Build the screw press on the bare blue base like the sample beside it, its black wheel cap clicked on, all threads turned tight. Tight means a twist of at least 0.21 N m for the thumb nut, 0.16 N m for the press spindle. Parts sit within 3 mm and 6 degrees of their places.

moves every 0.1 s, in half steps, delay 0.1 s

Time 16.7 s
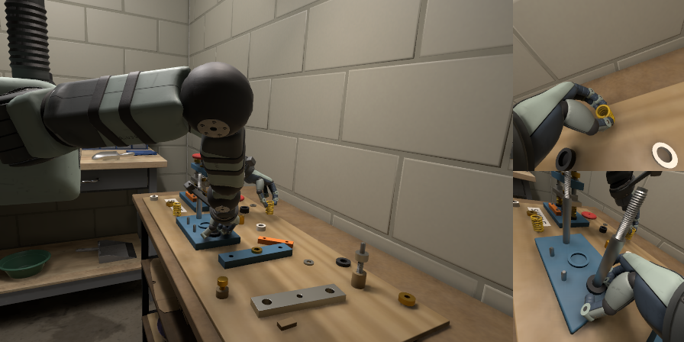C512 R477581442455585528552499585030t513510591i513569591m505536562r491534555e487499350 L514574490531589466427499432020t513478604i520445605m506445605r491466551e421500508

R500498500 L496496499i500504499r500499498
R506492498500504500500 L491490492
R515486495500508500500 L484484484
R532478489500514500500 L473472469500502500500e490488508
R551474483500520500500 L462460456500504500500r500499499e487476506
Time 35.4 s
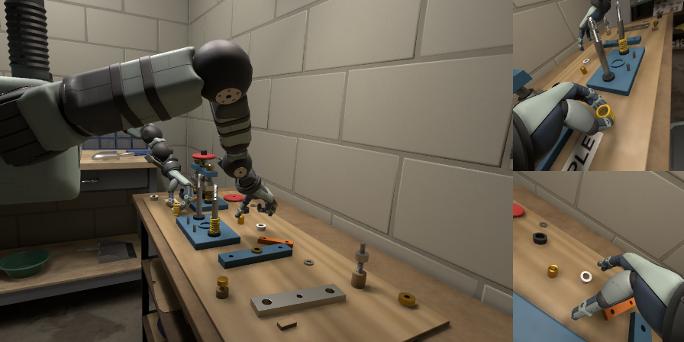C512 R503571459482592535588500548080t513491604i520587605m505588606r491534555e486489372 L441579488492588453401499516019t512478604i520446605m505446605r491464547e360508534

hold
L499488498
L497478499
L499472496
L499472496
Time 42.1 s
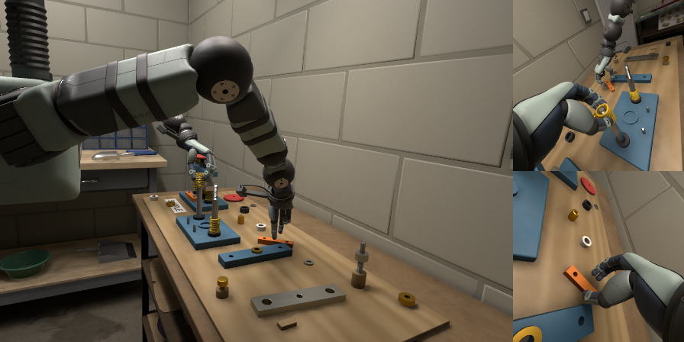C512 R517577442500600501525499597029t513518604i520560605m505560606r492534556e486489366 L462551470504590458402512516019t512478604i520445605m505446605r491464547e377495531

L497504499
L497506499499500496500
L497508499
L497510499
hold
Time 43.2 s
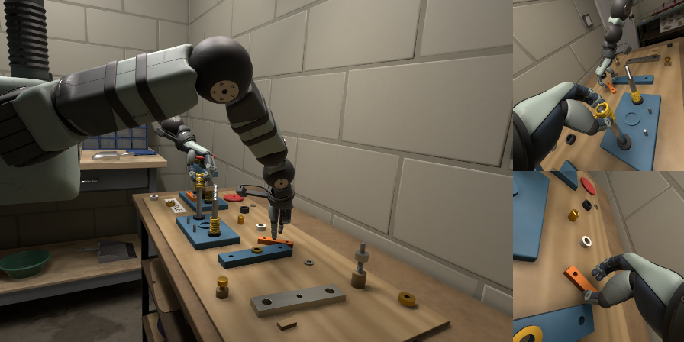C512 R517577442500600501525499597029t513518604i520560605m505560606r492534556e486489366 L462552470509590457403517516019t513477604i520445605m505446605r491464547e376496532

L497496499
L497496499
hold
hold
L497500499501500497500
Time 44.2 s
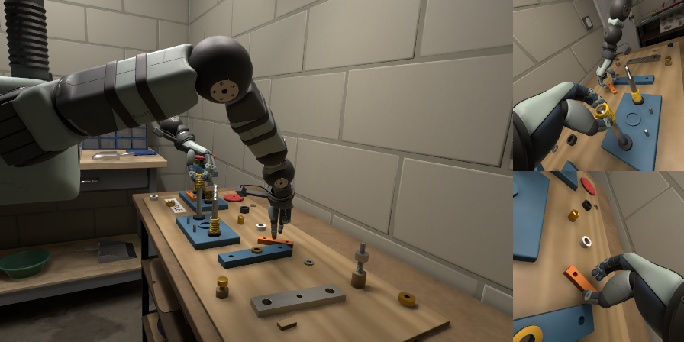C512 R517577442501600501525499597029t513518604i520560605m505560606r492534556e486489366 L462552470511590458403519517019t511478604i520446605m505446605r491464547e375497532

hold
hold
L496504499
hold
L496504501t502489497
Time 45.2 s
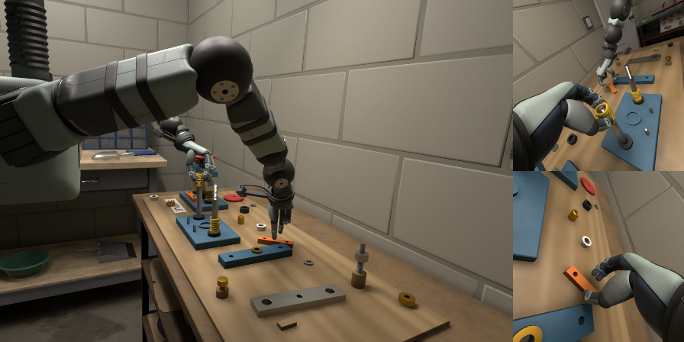C512 R517577442500600501525499597029t513518604i520560605m505560606r492534556e486489366 L461552471511590458403519517019t513477604i520445605m505446605r491464547e375497532

hold
L496504499501500502500
L496502499501500504500
hold
L497498499503500501500
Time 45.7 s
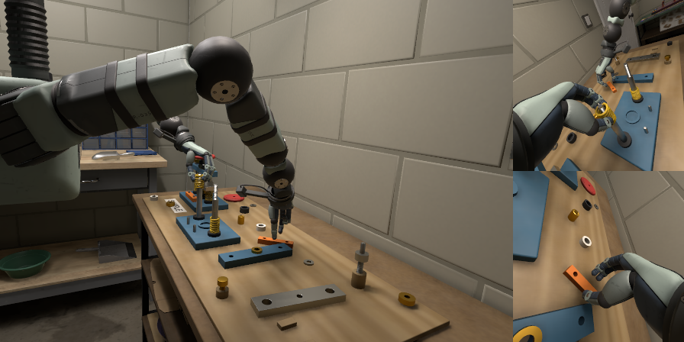C512 R517577442500600501525499597029t513518604i520560605m505560606r492534556e486489366 L461553471509591459403518517019t513478604i520446605m505446605r491464547e375497532

L497502497
L497504497
hold
hold
hold
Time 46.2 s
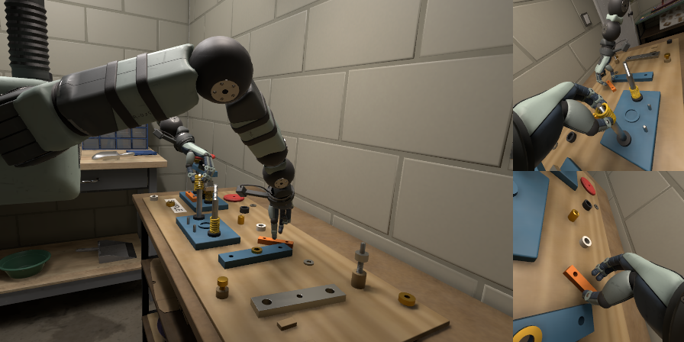C512 R517577442500600501525499597029t513518604i520560605m505560606r492534556e486489366 L461553471509591460403517517019t513478604i520446605m505446605r491464547e375496532

L499504498
L499510498
L501526497t500489497e509522503
L501544497
L499558498
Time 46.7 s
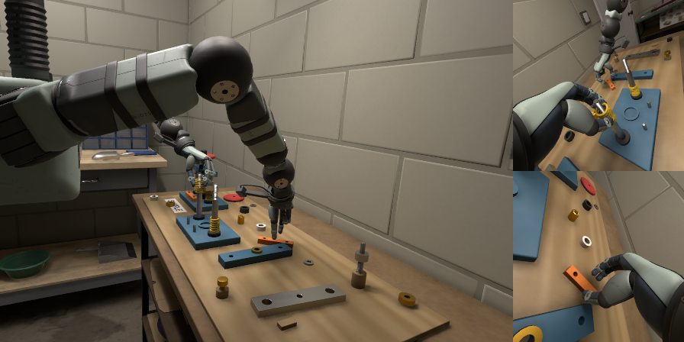C512 R517577442500600501525499597029t513518604i520560605m505560606r492534556e486489366 L461559470509591459403517517019t512478604i520446605m505446605r491464547e377500532

L499564498
L499562498
L497552499
L497532499
L497516499
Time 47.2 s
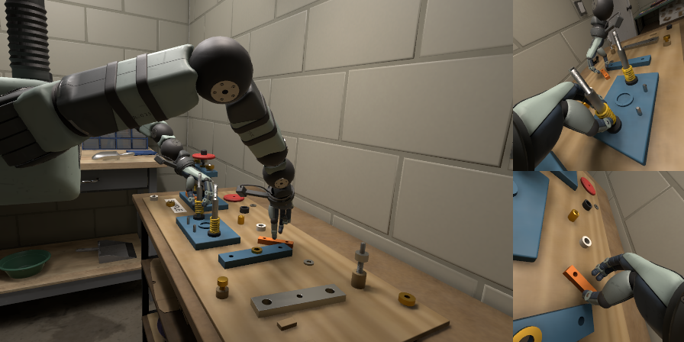C512 R517577442500600501525499597029t513518604i520560605m505560606r492534556e486489366 L461573471509591460403517517019t512478604i520446605m505446605r491464547e380507533

hold
hold
R499512498 Lt500491499i499505499m500504499
R499526498t500501500i500499500m500498499 Lt500497500i500502500m500501500
R499526498t500504500i500496500m500494499 L499498498t500501500i500499500m500499500
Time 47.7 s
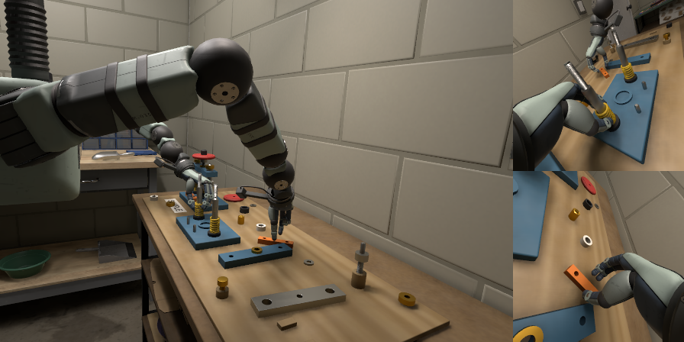C512 R517579442500600501525499597029t513518604i520560605m505560606r492534556e486489366 L461573471509591460403517517019t512478604i520445605m505446605r491464547e380507533

R497518499m500495500
Rt500504500i500496500m500496500 L499496498498500501500t500501499
Rt500503500i500496500m500496500 Lt500501500i500499500m500499500
Rt500503500i500496500m500495500 Lt500503500i500497500m500497500
Rt500503500i500496500m500495500 Lt500506500i500492500m500491500r500501502
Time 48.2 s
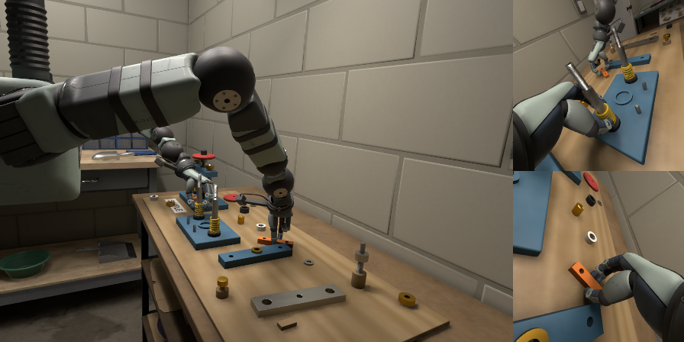C512 R517582442500600501525499597018t513523604i520554605m505553605r492534556e487492367 L461573471508591459403517517024t512481604i520444606m505444605r491464547e380507533

Rt499499500i500495500m500500499 Lt500506500i500492500r500502505
Rt499500500i500499500m500499500 L497498499m500494500r500502505
Rt500505499i499499499m500497499r500500499 Lt501501501r500501505
R499494498t501511498i499498499m500495499r500500497 Lr500501504
R499484498t501513497i499496499m500494498
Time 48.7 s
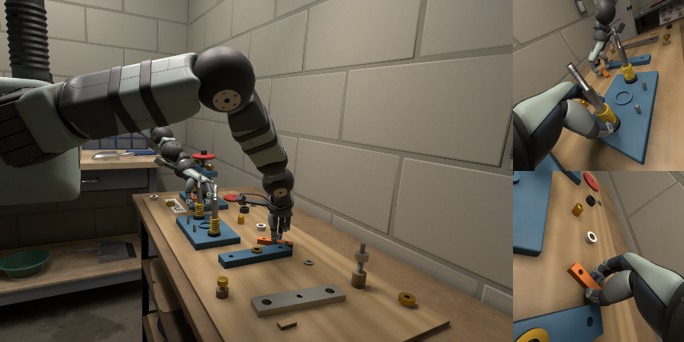C512 R517582442500600501525499597015t513523604i520552605m505551605r492534555e487492367 L461573471509591459403517517038t512486605i520435606m505435606r491466553e380507533

R498476501
R498472501i499494498m499493497r500500498
R497476499t501511497r500500498
Rr500500498
hold
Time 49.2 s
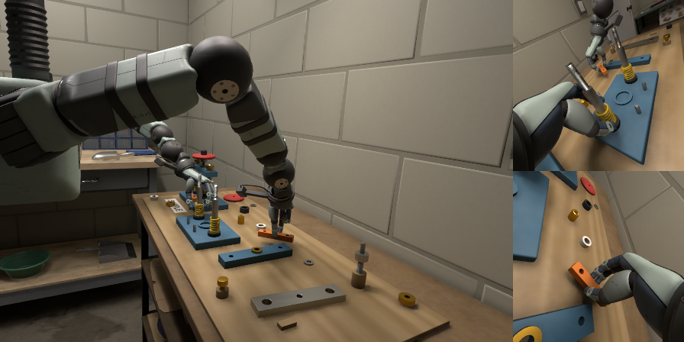C512 R517577442500600501525499597013t513525605i520551605m505551605r492534551e486488366 L461573470509591459403517517038t513486605i520435606m505435606r491467555e380507533

R499498498r500500498
hold
R496494499500502500500 L499494498
R487486500500504500500r500501498 L497482499
R475472502500508500500 L497462499
R461454504500514500500 L497440499
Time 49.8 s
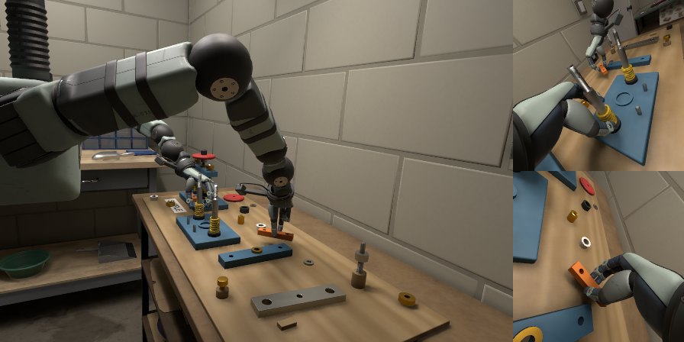C512 R517576442500600501526499597013t513525605i520551605m505551605r492534549e485487366 L461572470509591459403517517038t513486605i520435606m505435606r491467555e380506533

R449438506500520500500 L497418499
R439426507500524500500r500501499e476450491 L497402499
R434418509500526500500 L500398500502498499500e489456491
R433416507500526500500 L503408503503496501500e491462492
R431418508500526500500 L510432511505492503500t500502500i500498500m500498500
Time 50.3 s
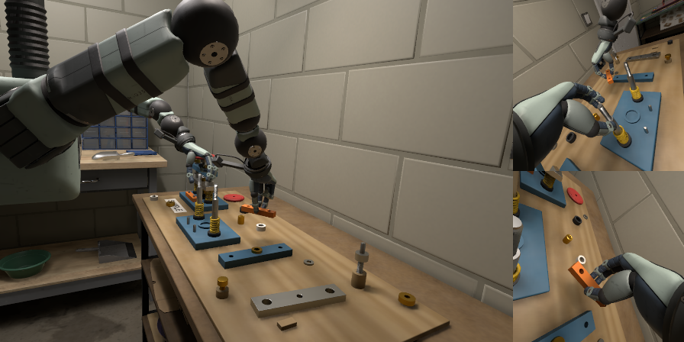C512 R503560444500600501543499590013t513525605i520551605m505550605r492536547e480475363 L462551471509591459403517516038t513486605i520435606m505435606r491467555e375495532

R432418510498528501500 L522468522509486503500t500504500i500497500m500497500
R434420509498528501500 L532504534512478504500m500497500
R434422509500528500500 L542538545516472505500
R431436508500528500500 L548560550519468506500
R431460508501528502500 L550568551518468509500
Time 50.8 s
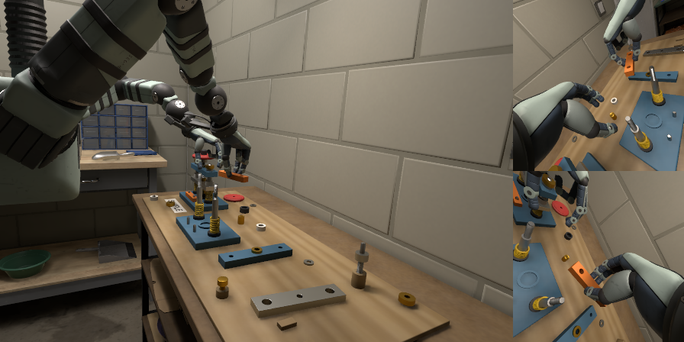C512 R486539447501600500564499577013t513525605i520551605m505550605r492536547e465458367 L468545478511594469401513502044t513489605i520433606m505432606r491467555e380489529

R429492509501528502500 L551570553518466511500
R429526509500528500500 L551568553518466511500
R433554507500528500500t500512497i500495499 L551568553518468511500
R441574507500524500500 L551568553516468511500e578526468
R455586504500518500500 L550566549514470512500
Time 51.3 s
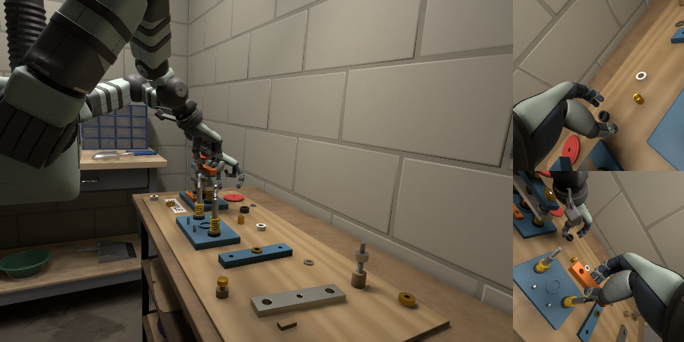C512 R468540450501600500581499558013t513525605i520551605m505550605r492536547e452450382 L482564493508599488404505474045t513490605i520432606m505432606r491467555e398490523

R470592504501512502500 L545558542512474511500
R483592499 L537544534511478509500
R492584496 L524528522508484506500
R496568495e515550552 L512516511506492504500
R497546497e513540534 L503506503
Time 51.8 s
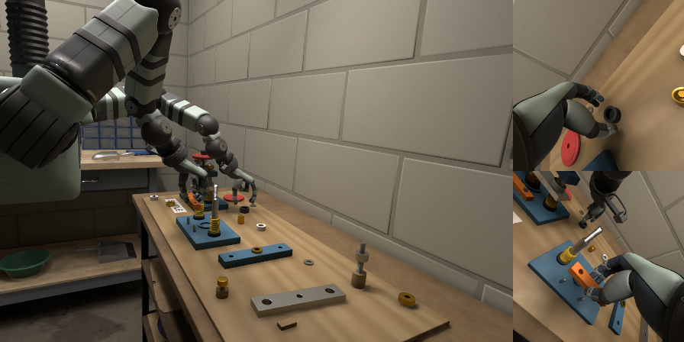C512 R461563451500600500586500550013t513525605i520551605m505551605r492536547e451460405 L493578505500600499411500454045t513490605i520432606m505432606r491467555e414496514

R497526499e509526520 L498498501500498500500
R497510499e503512510
Re503506503
hold
hold
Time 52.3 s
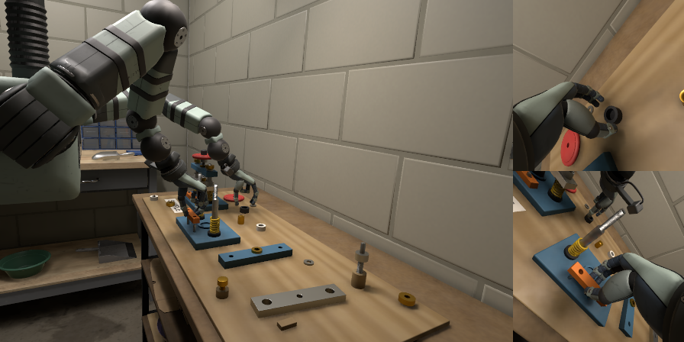C512 R461570451500600500586500550013t513525605i520551605m505551605r492536547e452465410 L493579505499600500412500452045t513490605i520432606m505432606r491467555e415497513

hold
hold
R501500496500502500500
hold
hold
R499498498
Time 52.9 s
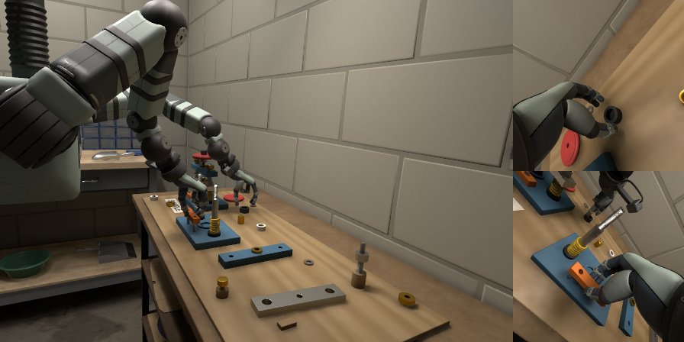C512 R461570451500600500587500550013t513525605i520551605m505551605r492536547e452465410 L493579505499600500412500452045t513490605i520432606m505432606r491467555e415497513

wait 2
R497502499502500499500
R497504499504498499500
R497508497
R497512497
R499512496
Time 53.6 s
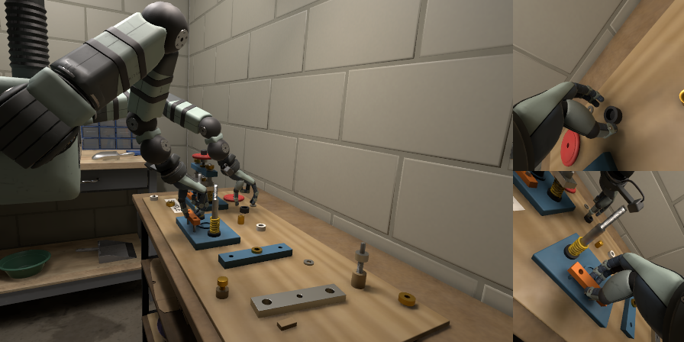C512 R461572451501600501586499550013t513525605i520551605m505551605r492536547e452466411 L493579505499600500412500452045t513490605i520432606m505432606r491467555e415497513

R499508498
hold
hold
hold
R499508498e512516504
R499518498e520526508
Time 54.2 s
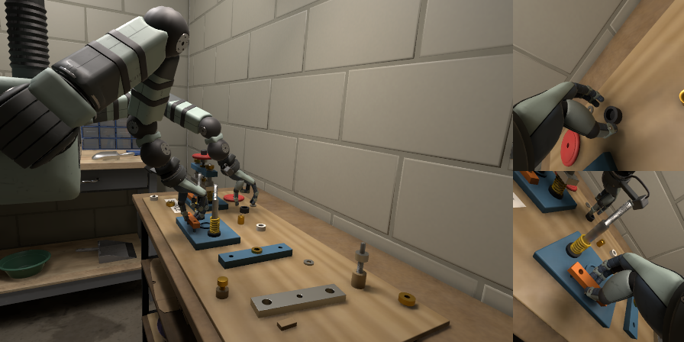C512 R461574451501600501586499550013t513525605i520551605m505551605r492536547e453467412 L493579505499600500412500452045t513490605i520432606m505432606r491467555e415497513

R499518498e521528506
R499512498e518522503
R499506496e513514500
Re508508499 L499498496
hold
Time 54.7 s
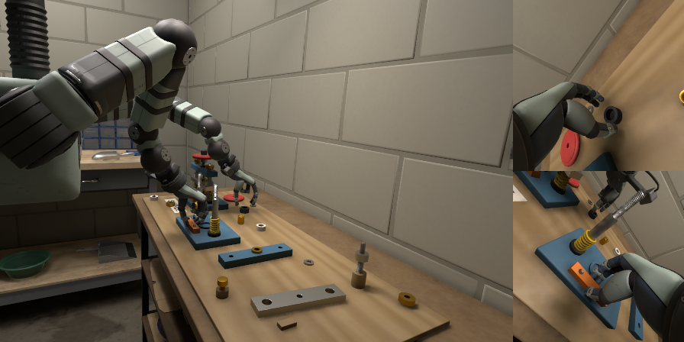C512 R461577451501600501586499550013t513525605i520551605m505550605r492536547e456472414 L493579505499600500412500452045t513490605i520432606m505432606r491467555e415497513

hold
R497498499t500506498i499497499m500497499 L499512498
Rt500501500i500499500m500499500 L499526498500502500500t500497500i500502500m500502500
R499496498t500499500i500501500m500501500 L497526499t500494500i500505500m500505500
L499516498i500505500m500505500
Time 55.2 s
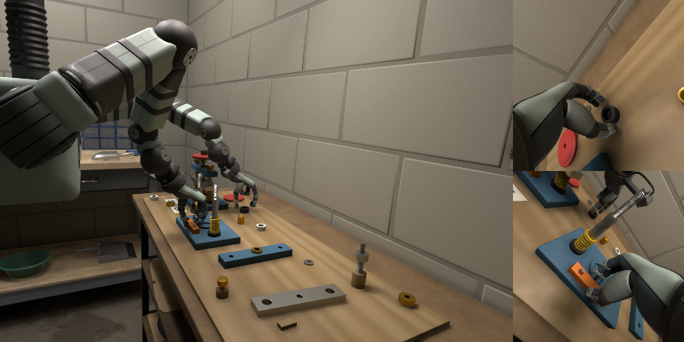C512 R461577451501600501586499550015t513524605i520551606m505551606r492536547e457472414 L494581505499600500412499453044t513489605i520433606m505432606r491467555e415499513

R499496496t500499500i500502500m500501500 L499506498t500495500i500506500m500506500
R497496497m500502500 Lt500495500i500506500m500506500
Rt500496500i500505500m500505500 Lt500495500i500506500m500506500
R499498498t500495500i500507500m500508500r500499504 Lt500494500i500506500m500506500
R499498498t500497500r500498505 Lt500499500i500502500m500506500
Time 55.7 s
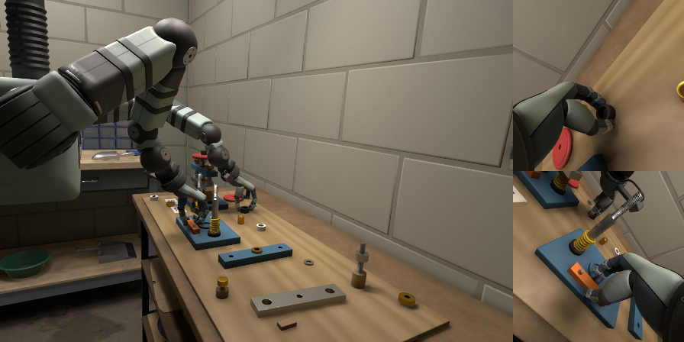C512 R461577451501600501586499550022t512520605i520555606m505555606r492536547e457472413 L494584505499600500412500453027t513481605i520442606m505442606r491467555e416500513

Rr500498506 Lt500493498i499503499m500502499
Rr500499505 Lt501487496i499505498m500504497r500499498
L497494497t501482495i499507498m500505497r500500497
L497484497t501484496m500507497
L499474498t501486496r500500498
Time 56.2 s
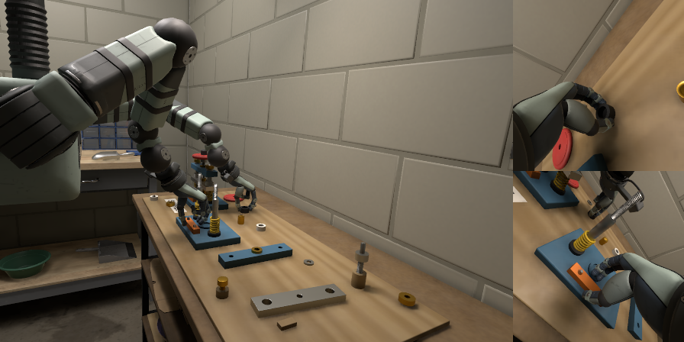C512 R461577451501600501586499550029t512518605i520560606m505560606r492533555e457472413 L493584505499600500412499453024t513479604i520443605m505442605r491466553e416500513

L499470498r500500498
L499476496r500500498
L499486496
Lr500499498
hold
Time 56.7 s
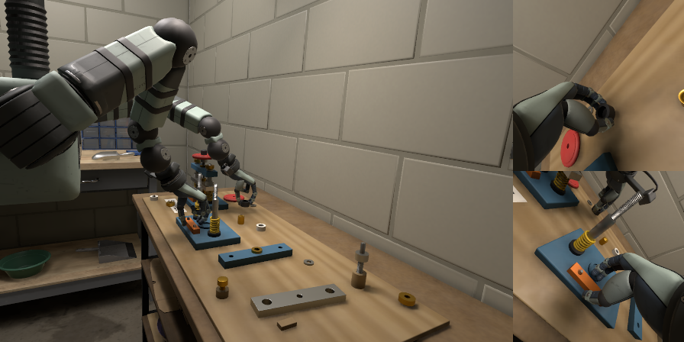C512 R461577451501600501586499550029t512518605i520560606m505560606r492534555e457472413 L494578505500600500412500453023t513479604i520443605m505443605r491466550e415497513

hold
R499486498 Lr500499498
R499472496
R499448496
R499428496
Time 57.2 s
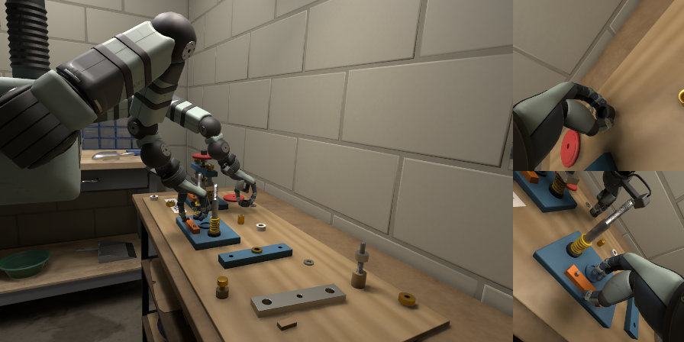C512 R461573451501600501586499550029t512518605i520560606m505560606r492534555e456470411 L494578505499600500412499453023t513479604i520443605m505443605r491465547e415497513

R499410496
R500400494500498500500 L499496498
R510400484500492500500 L499488496
R521410474500486500500e520466394 L498478492
R535424459500478500500t500496500i500504500m500504500 L497470478500506500500
